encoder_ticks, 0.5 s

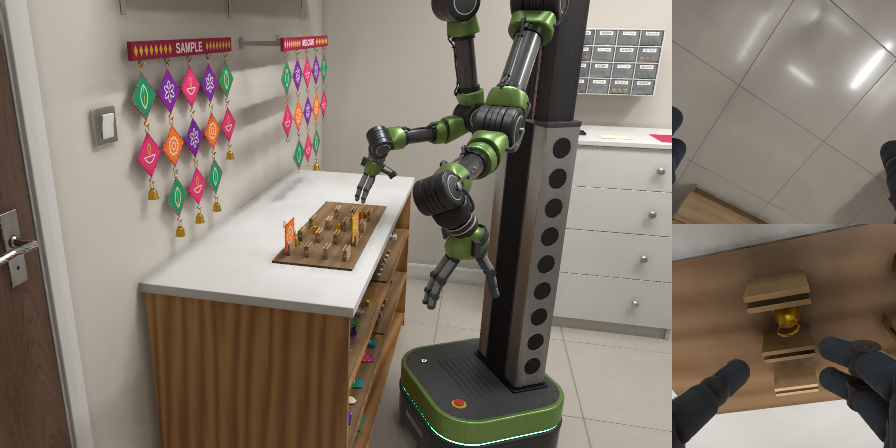R joints -2 -20 106 -41 -99 -48, 343 -306 855, 25 -18 -95, 57 82 0, 46, tips 0 -32 145, 12 31 147, -12 31 147. L joints 41 33 51 -27 -114 -45, 443 595 899, 0 0 -100, -100 0 0, 126, tips 0 75 145, 12 -74 147, -12 -74 147. Torso joints 753. Base. Camera 1007 1559 1423, -27 -91 -32, -96 29 1
2020,1819,3253,1577,926,1507,46,0,-32,145,12,31,147,-12,31,147,2512,2420,2628,1738,755,1535,126,0,75,145,12,-74,147,-12,-74,147,753,0,0,2048

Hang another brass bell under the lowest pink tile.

2021,1819,3241,1578,937,1515,46,0,-32,145,12,31,147,-12,31,147,2512,2419,2629,1738,755,1535,126,0,75,145,12,-74,147,-12,-74,147,753,0,0,2048
